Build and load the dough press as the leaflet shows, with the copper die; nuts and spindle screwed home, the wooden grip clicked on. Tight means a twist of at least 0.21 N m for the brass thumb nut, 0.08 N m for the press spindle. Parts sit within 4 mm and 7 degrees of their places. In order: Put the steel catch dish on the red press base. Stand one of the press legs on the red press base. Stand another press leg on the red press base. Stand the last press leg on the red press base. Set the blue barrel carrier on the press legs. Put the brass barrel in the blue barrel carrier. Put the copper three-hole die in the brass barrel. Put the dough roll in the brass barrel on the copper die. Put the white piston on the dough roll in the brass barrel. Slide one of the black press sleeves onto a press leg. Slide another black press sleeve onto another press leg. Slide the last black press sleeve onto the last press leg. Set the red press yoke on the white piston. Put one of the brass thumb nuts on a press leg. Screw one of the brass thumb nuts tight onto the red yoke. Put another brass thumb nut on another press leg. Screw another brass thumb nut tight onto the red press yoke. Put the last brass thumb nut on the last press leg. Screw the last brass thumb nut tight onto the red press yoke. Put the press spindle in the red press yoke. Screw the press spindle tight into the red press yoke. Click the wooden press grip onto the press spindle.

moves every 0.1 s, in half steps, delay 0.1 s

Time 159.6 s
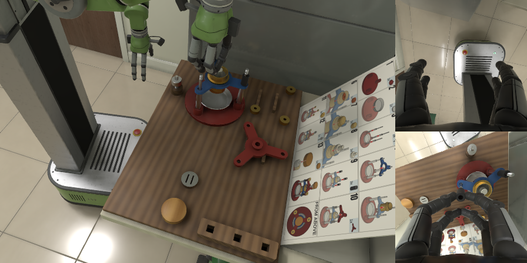C554 R514615380500600500553500585011t518486646i518513646m482506644r482495644e442577390 L457706480500600500489500401126t518574647i518426647m482426647r482574647e396605505

R497528500e494510500
R499540501
R497554500
R499552499
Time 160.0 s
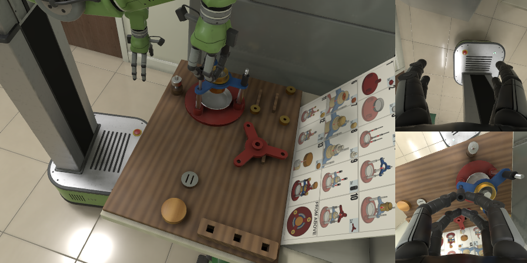C554 R514622380500600500553500585011t518486646i518513646m482506644r482495644e440580391 L457707480500600500489500401126t518574647i518426647m482426647r482574647e396605505

R499538499
R500518500
R499506501
hold
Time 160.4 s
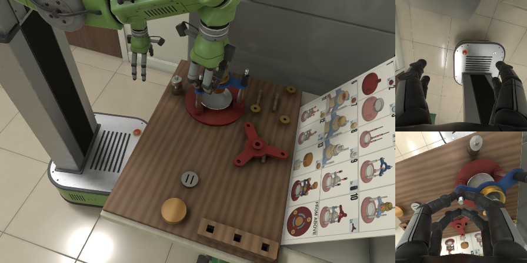C554 R514630380500600500554500584011t518486646i518513646m482506644r482495644e440585391 L457707480500600500489500401126t518574647i518426647m482426647r482574647e396605505

hold
Rt500509496i500486495m500489495r500511495
Rt500503499i500495499m500496499r500504499
Rt500499500i500501500m500501500r500499500
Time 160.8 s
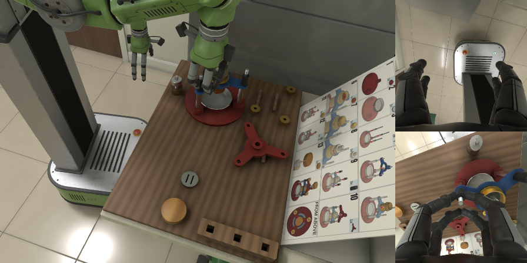C554 R514630380500600500553500584011t518486646i518513646m482506644r482495644e440585391 L457707480500600500489500401126t518574647i518426647m482426647r482574647e396605505

Rt500499500i500501500m500501500r500499500
R497496500t500498500i500502500m500502500r500498500
R497490500t500498500i500502500m500502500r500498500
R499472499t500494500i500506500m500508500r500493500
